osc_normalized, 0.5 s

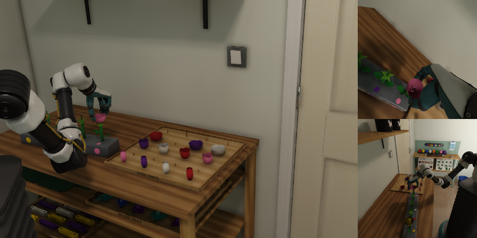R 511 -364 162, -1 -1 -100, 83 -56 0, 50, tips 15 13 124, 23 77 126, 6 77 126, -10 41 60, -22 41 54. Base. Camera -957 -462 693, 92 -14 -37, -17 -98 -5

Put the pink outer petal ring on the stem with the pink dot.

[0.000, -0.001, -0.007, 0.000, 0.000, 0.000, -0.48, -0.001, -0.075, 0.000, -0.002, 0.096, 0.004, 0.000, 0.085, 0.001, 0.001, -0.001, 0.015, -0.003, -0.006, 0.019, 0.000, 0.000, 0.000]
